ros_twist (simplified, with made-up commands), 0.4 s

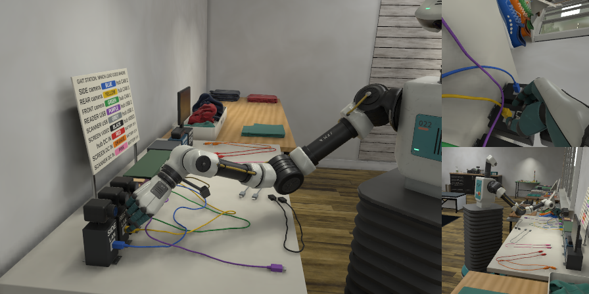R 667 -471 864, 45 -48 -75, 73 68 0, 12, tips 14 28 124, 15 67 126, 6 43 74, -10 40 66, -21 39 59. Base. Camera 1008 303 1325, -61 -74 -28, -78 63 2

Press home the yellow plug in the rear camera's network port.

twist: {linear: {x: 0.006, y: -0.004, z: -0.024}, angular: {x: -0.01, y: 0.00, z: 0.06}}
gripper: {position: 0.012}
thumb: {thumb_x: 0.000, thumb_y: 0.000, thumb_z: 0.000}
index: {index_x: 0.000, index_y: 0.000, index_z: 0.000}
middle: {middle_x: 0.000, middle_y: 0.000, middle_z: 0.000}
ring: {ring_x: 0.000, ring_y: 0.000, ring_z: 0.000}
little: {little_x: 0.000, little_y: 0.000, little_z: 0.000}
cmd_vel: {linear: {x: 0.000, y: 0.000}, angular: {z: 0.000}}
